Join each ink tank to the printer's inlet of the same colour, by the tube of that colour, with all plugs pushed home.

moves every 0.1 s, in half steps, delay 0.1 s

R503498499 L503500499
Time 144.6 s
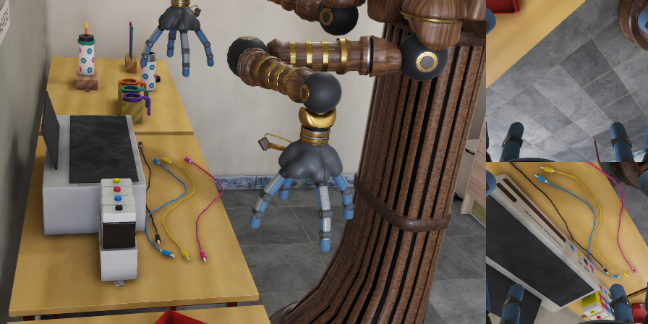C524 R458641749500600500533500406195t500390679i609500679m500609679r391500679e505583842 L547665551500600500467500594195t500610679i610500679m500390679r390500679e514605648

Li503500499r497500499
Li513500495r487500495
Li523500489r477500489
Li529500483r471500483
Li523500484r477500484
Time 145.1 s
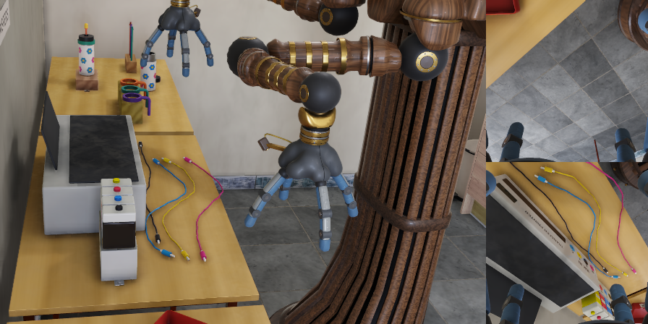C524 R458641749500600500533500406195t500390679i609500679m500609679r391500679e505583842 L547665551500600500467500595195t500610679i631500669m500390679r369500669e514605649

hold
Li507500494r493500494
hold
Lt500499500m500503500
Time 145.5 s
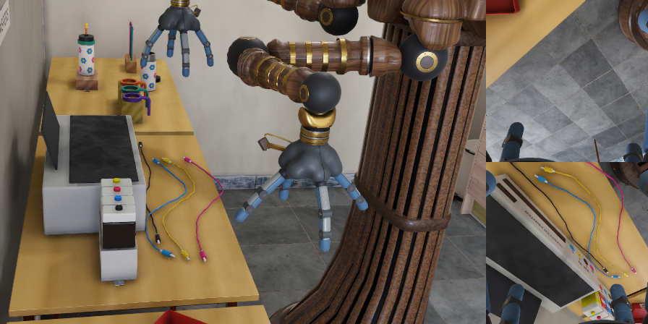C524 R458641749500600500533500406195t500390679i609500679m500609679r391500679e505583842 L547665551500600500467500595195t500610679i646500657m500390679r354500657e514605649

Lt500496501m500508502
Lt500476507m500516504
Lt500476507m500516504
Lt500475506m500516504
Lt500475503m500516503
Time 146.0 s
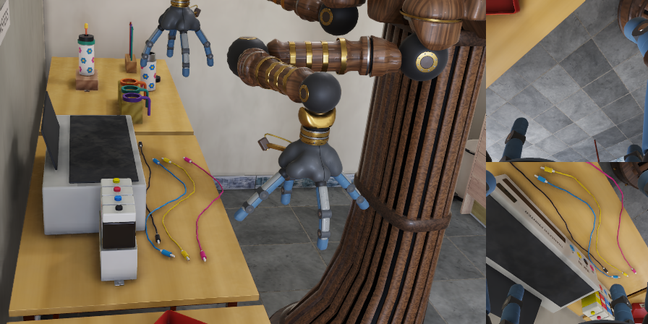C524 R458641749500600500533500406195t500390679i609500679m500609679r391500679e505583842 L547665551500600500467500595162t500587685i646500657m500406683r354500657e514605649

Lt500475502m500516502
Lt500475500m500516501
Lt500481498m500516500
Lt500486497m500516500
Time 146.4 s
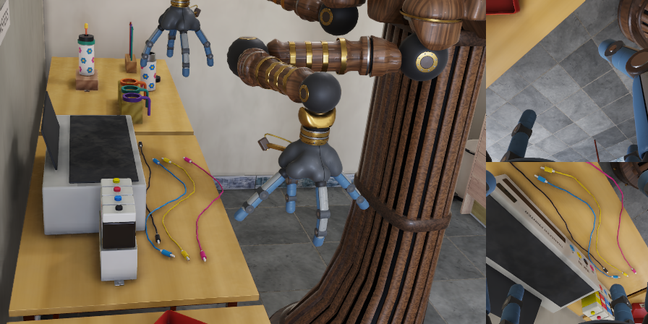C524 R458641749500600500533500406195t500390679i609500679m500609679r391500679e505583842 L547665551500600500467500595113t500557688i646500657m500425685r354500657e514605649

Lt500488496m500514500
Lt500489495m500512500
Lt500490495m500512500
Lt500492496m500512500
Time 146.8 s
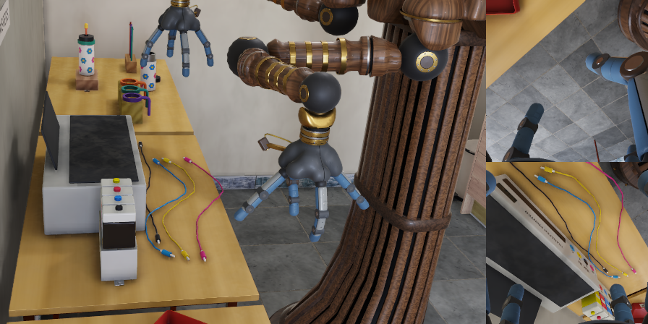C524 R458641749500600500533500406195t500390679i609500679m500609679r391500679e505583842 L547665551500600500467500595080t500541682i646500657m500441685r354500657e514605649

Lm500511499
Lm500512499
L506500496m500512498
Lm500511498
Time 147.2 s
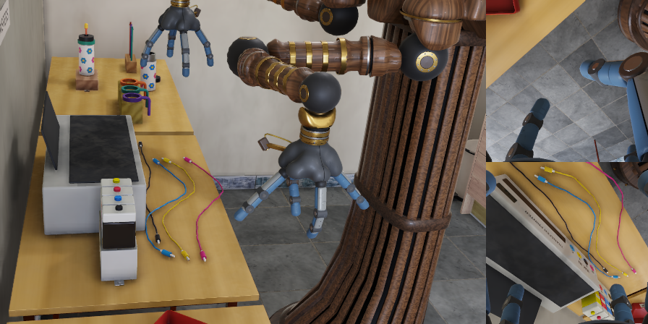C524 R458641749500600500533500406195t500390679i609500679m500609679r391500679e505583842 L547665551500600500467500595058t500535679i646500657m500457684r354500657e514605648

Lm500511498
Lm500510498
Lm500510498
Lm500510498 B499500500
